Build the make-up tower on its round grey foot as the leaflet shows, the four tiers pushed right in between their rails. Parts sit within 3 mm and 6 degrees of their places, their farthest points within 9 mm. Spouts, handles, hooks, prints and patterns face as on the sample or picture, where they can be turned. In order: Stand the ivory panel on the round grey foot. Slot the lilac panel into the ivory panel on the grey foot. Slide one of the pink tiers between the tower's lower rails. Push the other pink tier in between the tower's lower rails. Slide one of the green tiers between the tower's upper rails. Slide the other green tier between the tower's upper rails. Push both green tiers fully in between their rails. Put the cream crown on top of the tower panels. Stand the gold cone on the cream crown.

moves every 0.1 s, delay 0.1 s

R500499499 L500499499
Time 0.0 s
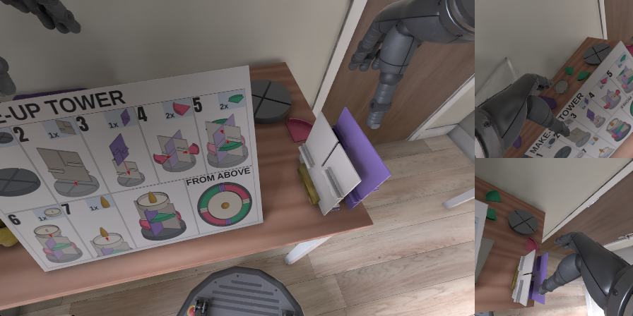C557 R543552314500600500512500599096t515488623i521606624m504606625r487607622l472604602e616518267 L443533310500600500488500401096t515512623i521394624m504394625r487393622l472396602e377503241 E507548

hold
Ri501500500r500489501l500498501
R501499500i502500500m501500500r500458494l502476507 L501499500
Ri502500500m502500500r502437467l506446496
Rm502500500r503451448l507440468
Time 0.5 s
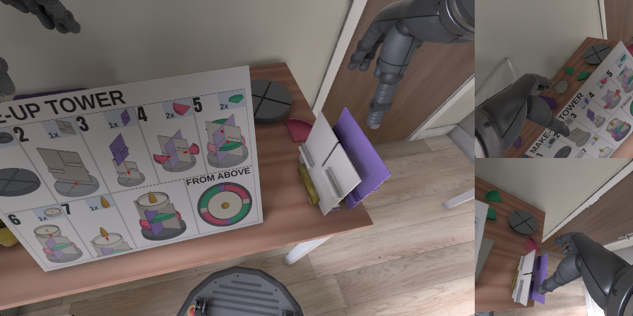C557 R543552314500600500512500599096t515488623i523605624m505606625r488560612l474575609e616518267 L443533310500600500488500401096t515512623i521394624m504394625r487393622l472396602e377503241 E507548

Rr502479458l505463455
Rl501490466
hold
Ri500498501r500501495l500501494
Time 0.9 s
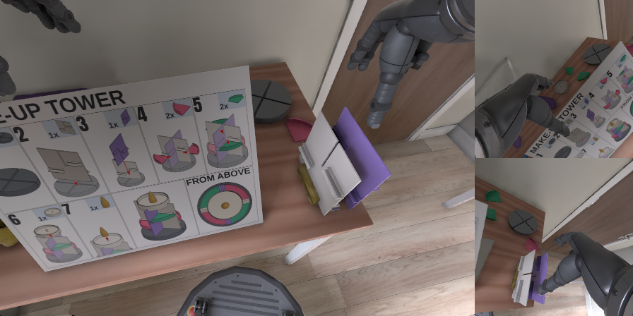C557 R543552314500600500512500599096t515488623i523606624m506606625r490539570l478538563e616518267 L443533310500600500488500401096t515512623i521394624m504394625r487393622l472396602e377503241 E507548

R500500499500498500500t500506501i500491501m500494500
R500501499500496500500t500511501i500486501m500488500
R500502498500491500500t500512501i501488500m500488500
R500503498500486500500t500513500i501490500m500488500
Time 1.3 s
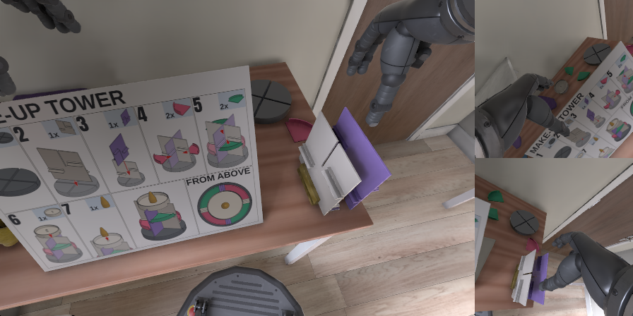C557 R543552314500600500506500600081t515498624i523592626m506595625r490540566l478539560e617519267 L443533310500600500488500401096t515512623i521394624m504394625r487393622l472396602e377503241 E507548

R500504498500481500500t500512500i500489500m500488500
R500504497500480500500t500513500i500489500m500488500
R500505497500479501500t500512500i500489500m500488500
R499504497500479501500t500511500i500488500m500488500
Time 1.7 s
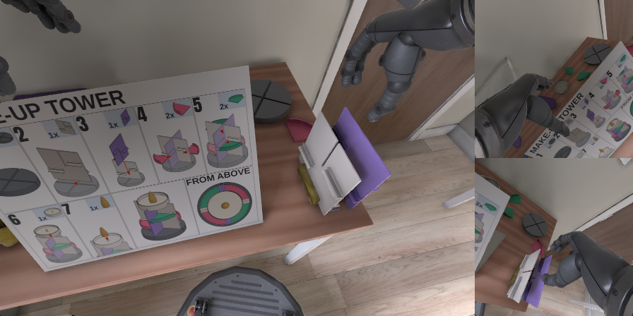C557 R543554313500600500479500598051t515514624i524578626m506580625r490540566l478539560e621524264 L443533310500600500488500401096t515512623i521394624m504394625r487393622l472396602e377503241 E507548

R499505498500479500500t500510500i500494500m500488500
R499504498500479500500t500508500i500494500m500495500
R500505498500479500500t500503500m500496500e509512492
R500504497500479501500t500503500e507511493
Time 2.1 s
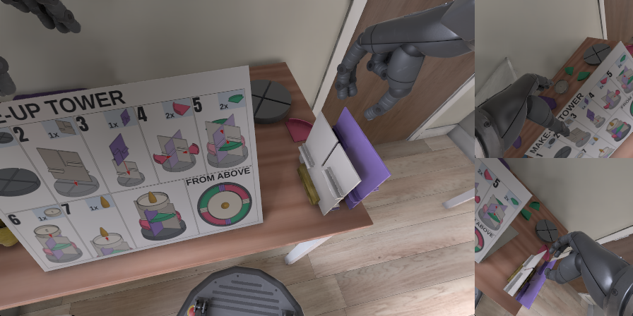C557 R542556313500600500452500588031t515524624i524569626m506570625r490540566l478539560e624530262 L443533310500600500488500401096t515512623i521394624m504394625r487393622l472396602e377503241 E507548

R500505497500479500500t500506499i499495499m500495499r500500499l501501499e505509495
R499504497500479500500t500502500i500499500m500499500r500499500l501500500
R499505497500479500500i500501500r500499500
R499505498500479501500r500500501
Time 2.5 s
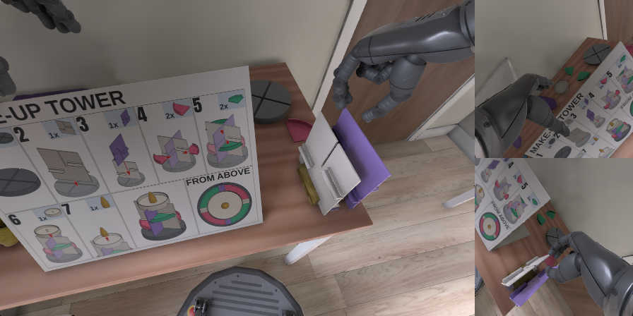C557 R542558312500600500429500571026t515527624i524567625m506567625r490540566l479539560e626534261 L443533310500600500488500401096t515512623i521394624m504394625r487393622l472396602e377503241 E507548

R500505498500479501500t500499500r500501500
R500504498500478500500
R499504497500479500500
R499505497500479500500
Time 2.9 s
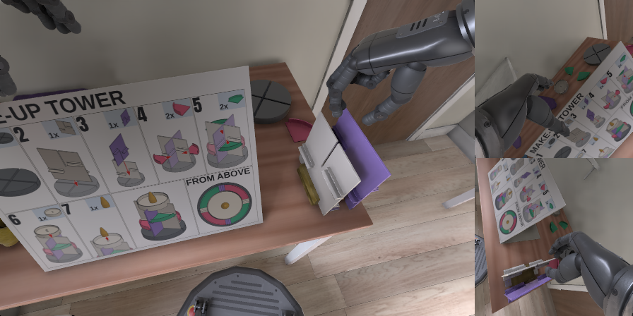C557 R542560311500600500412500547028t515526624i524568626m506568625r490540566l479539560e626538262 L443533310500600500488500401096t515512623i521394624m504394625r487393622l472396602e377503241 E507548

R499505497500479500500
R499505498500479500500
R499505497500479500500e496504508
R499506497500480500500
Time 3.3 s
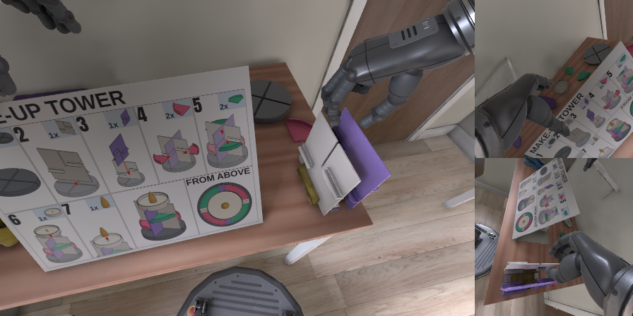C557 R541562310500600500403500523028t515526624i524568626m506568625r490540566l479539560e625540264 L443533310500600500488500401096t515512623i521394624m504394625r487393622l472396602e377503241 E507548

R500506497500480500500
R499507498500480500500
R500508498500481500500
R499509498500483500500
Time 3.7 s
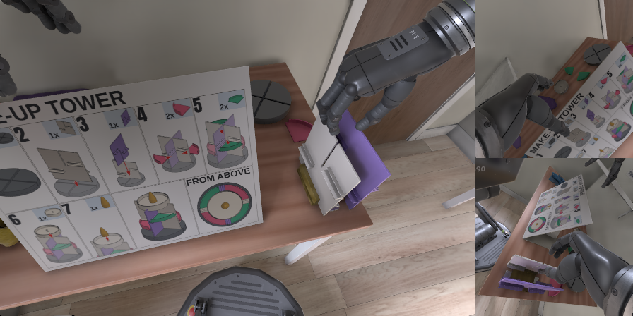C557 R541565309500600500400500496028t515526624i524568626m506568625r490540566l479539560e623542268 L443534310500600500488500401096t515512623i521394624m504394625r487393622l472396602e377503241 E507548

R499509498500487500500
R500508498500492500500
R500505499500496500500
hold
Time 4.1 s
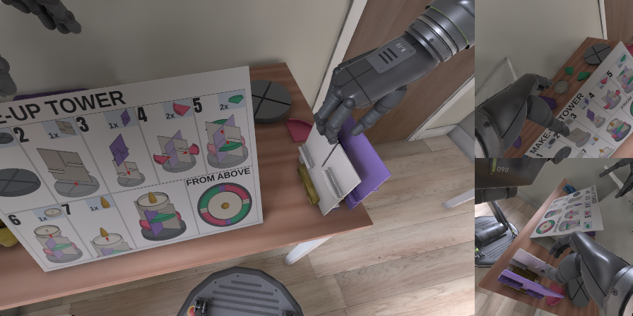C557 R541569309500600499402500480028t515526624i524568626m506568625r490540566l479539560e621545271 L443534310500600500488500401096t515512623i521394624m504394625r487393622l472396602e377503241 E507548

R500500499
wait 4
R501498499
hold
hold
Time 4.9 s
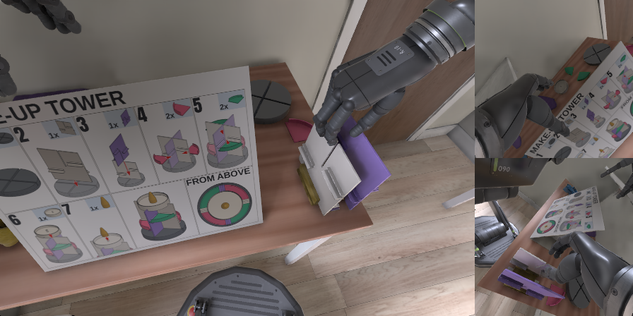C557 R541569309500600499402500480028t515526624i524568626m506568625r490540566l479539560e621545271 L443534310500600500488500401096t515512623i521394624m504394625r487393622l472396602e377503241 E507548

hold
R500506499501500500500t500503500i500496500m500496500
R501513499t500505500i500495500m500495500
R501520499i500494500m500495500e503506496
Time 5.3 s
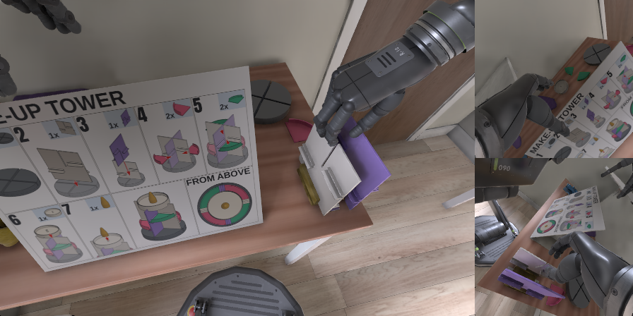C557 R541572309500600500402500480022t515528624i524565626m506565625r490540566l479539560e621547271 L443534310500600500488500401096t515512623i521394624m504394625r487393622l472396602e377503241 E507548

R501522500t500504500i500494500m500495500e503506496
R500521500t500504500i500494500m500495500
R500517499t500504500i500494500m500495500
R500511499t500504500i500494500m500495500
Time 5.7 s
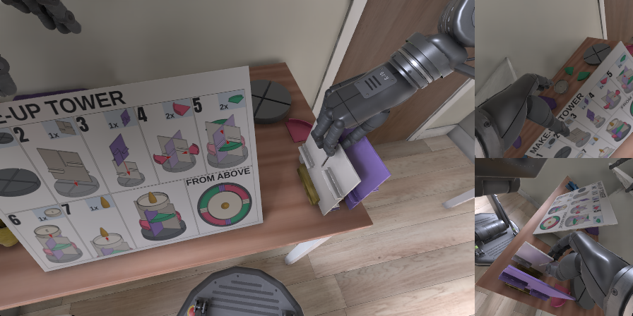C557 R541579309500600500402500480012t515533624i524559626m506559626r490540566l479539560e622548270 L443534310500600500488500401096t515512623i521394624m504394625r487393622l472396602e377503241 E507548

R501506499t500504500i500494500m500495500
Rt500504500i500494500m500494500
Rt500505500
Rt500506498i499495498m500497498
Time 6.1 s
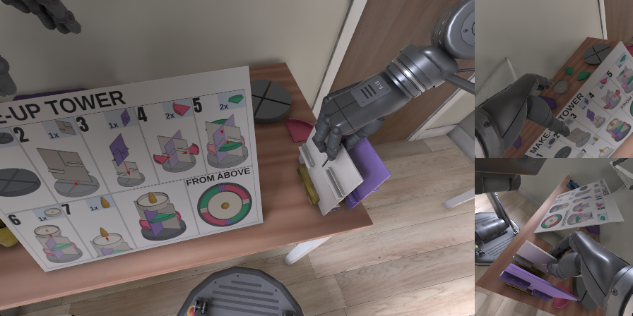C557 R541582309500600500402500480002t515536625i524552626m506553626r490540566l479539560e622550269 L443533310500600500488500401096t515512623i521394624m504394625r487393622l472396602e377503241 E507548

Rt502518493i497490496m499493495r500500497l500501498
Rt504529486i496485493m499487492l500500497
Rt505532484i495483492m499486492r500500497l501500497
Rt504532484i494483492m499485492r500500497l501500497
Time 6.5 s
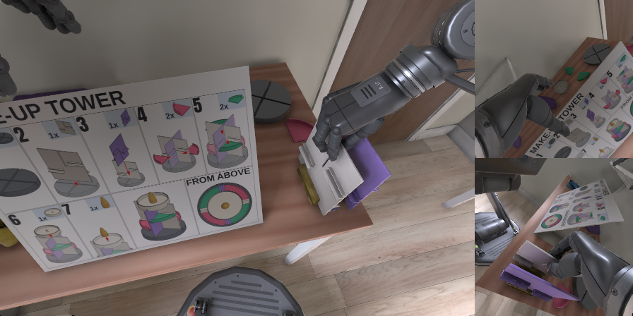C557 R541582309500600500402500480000t516538624i527551626m506551624r490540563l479539557e622550269 L443534310500600500488500401096t515512623i521394624m504394625r487393622l472396602e377503241 E507548

Ri492483492m498486492r500500497
Rr500500497l500500498
R500496500t505531484r500500497l500500498
R500493500
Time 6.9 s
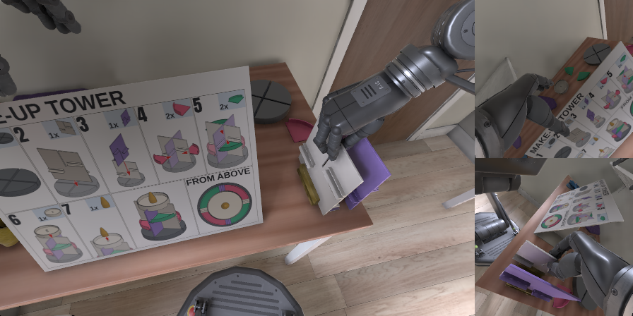C557 R541582309500600500402500480000t515539624i525551626m508551625r490540560l479539554e622550269 L443534310500600500488500401096t515512623i521394624m504394625r487393622l472396602e377503241 E507548

R500485499r500501497l500501498
R500477499
R500469501
R499465503500501499500t505531484r499501499l500501499
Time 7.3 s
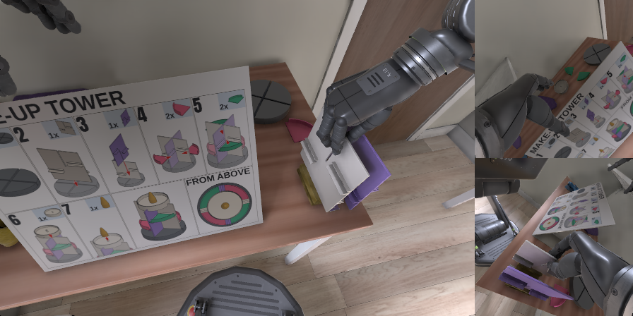C557 R541575309500600500402500480000t515539624i525551626m508552625r490541557l479540552e622548270 L443533310500600500488500401096t515512623i521394624m504394625r487393622l472396602e377503241 E507548

R495468513500504499500
R489475529500508499500e483484520
R484484543500511499500r500502499l500501499e477484525
R482491551500512498500e472486528
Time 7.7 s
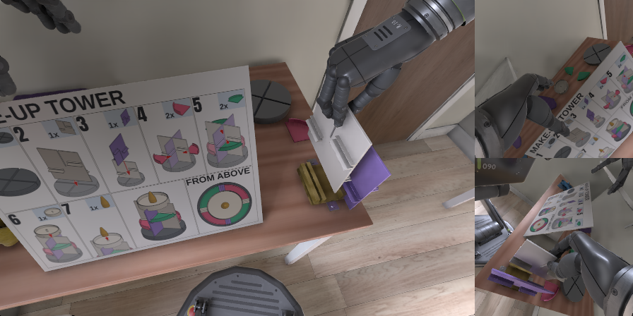C557 R537563319501600500401501489000t515539624i525551626m508552625r490542556l478541551e615541277 L443533310500600500488500401096t515512623i521394624m504394625r487393622l472396602e377503241 E507548

R481496552500513498500e470492528
R481500553501513499500e468493527
R481503554501513499500e466494526
R481504554501512499500e463494525
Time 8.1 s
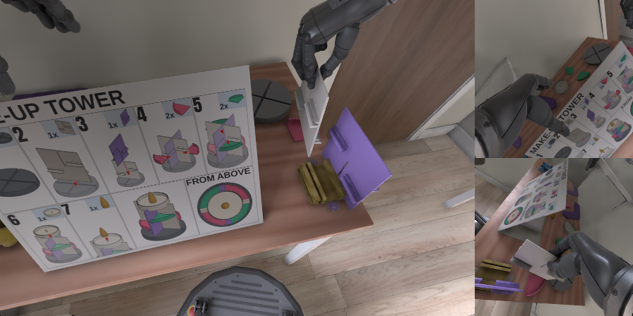C557 R531563337503600499400503504000t515539624i525551626m508552625r490543556l478542551e606539286 L443533310500600500488500401096t515512623i521394624m504394625r487393622l472396602e377503241 E507548

R481507553501512499500e460496525
R481507552501512499500e457496523
R481509552501513498500e453498521
R481510552501513499500e446498522
